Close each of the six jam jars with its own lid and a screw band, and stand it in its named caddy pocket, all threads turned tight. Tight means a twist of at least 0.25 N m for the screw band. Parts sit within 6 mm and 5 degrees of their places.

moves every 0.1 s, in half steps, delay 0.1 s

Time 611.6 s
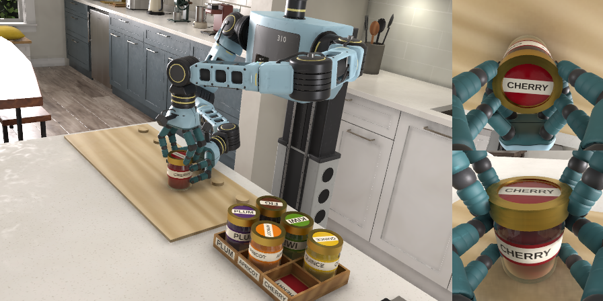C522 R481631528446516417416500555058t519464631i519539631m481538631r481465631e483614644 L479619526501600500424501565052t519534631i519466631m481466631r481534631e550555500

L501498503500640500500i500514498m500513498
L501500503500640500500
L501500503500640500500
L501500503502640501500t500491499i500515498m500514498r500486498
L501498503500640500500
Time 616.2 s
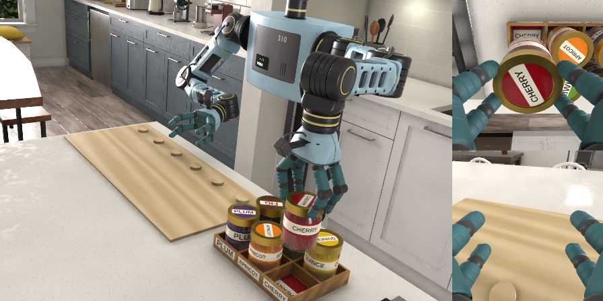C522 R479616559447516417416500554079t519452631i519548631m481548631r481453631e474606673 L542593429500600500440500580052t519534631i519466631m481466631r481535631e586547491

Li502513498m502511498r502488498
Li502513498m502511498r502488498
Li502513498m502511498r502488498
R499500504 Li502513498m502511498r502488498
Li502513498m502511498r502488498
Li502513498m502511498r502488498
Li502513498m502511498r502488498
R500498504 Li502513498m502511498r502488498
Li502513498m502511498r502488498
L500498504i502513498m502511498r502488498
L500518504500498500500i502513498m502511498r502488498
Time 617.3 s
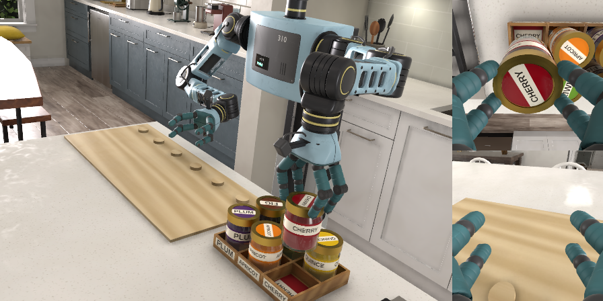C522 R479616559447516417416500554079t519452631i519548631m481548631r481453631e474606673 L542593428500600500440500580052t519534631i519466631m481466631r481535631e587547491

L500540504i502513498m502511498r502488498
L500566504i502513498m502511498r502488498
L500578504500500500500i502513498m502511498r502488498
L500582506i502513498m502511498r502488498
L500576506i503513498m502511498r503488498
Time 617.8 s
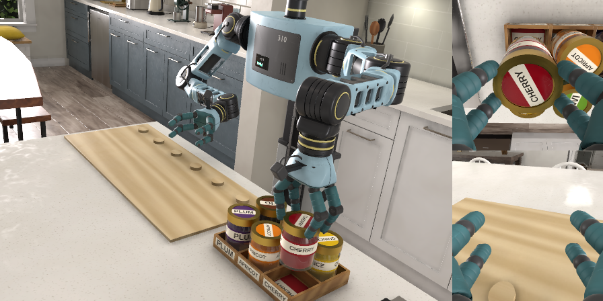C522 R479616559447516417416500554079t519452631i519548631m481548631r481453631e474606673 L542607428500600500439500579052t519534631i519466631m481466631r481535631e587552491

L500564504i503513498m503511498r503488498
L500552504i503513498m503511498r503488498
L500536504i503513498m503511498r503488498
L500524504i503513498m503511498r503488498
Li503513498m503511498r503488498
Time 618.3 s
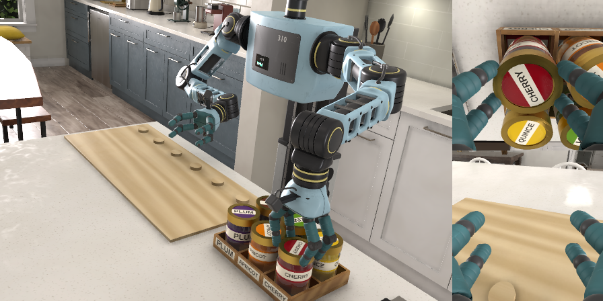C522 R479616559447516417416500554079t519452631i519548631m481548631r481453631e474606673 L542618429500600500439500579052t519534631i519466631m481466631r481535631e587555491

Li503513498m503511498r503488498
Li503513498m503511498r503488498
Li503513498m503511498r503488498
Li503512498m503511498r503488498
Li503512498m503511498r503489498
L500500504t499497500i501506499m501506499r501494499
Lt500501500i500501500m500501500r500500501
Lt500502500i500498500m500498500r500502500
L500498504t500504500i500496500m500496500r500504500
L501486503t500508500i500492500m500492500r500508500
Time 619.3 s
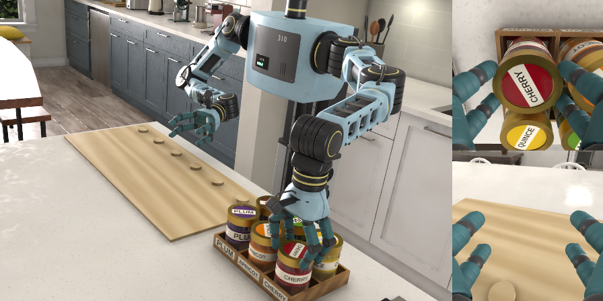C522 R479616559447516417416500554079t519452631i519548631m481548631r481453631e474606673 L542619429500600500439500579055t519536631i519464631m481465631r481536631e587556491

L501466503i500492500m500492500e499480497
L502436512t499505500i500495500m500495500r500504500e511470500
L503408525t499503500r500502500
L506396550t499501500i500501500
L512400580i500501500
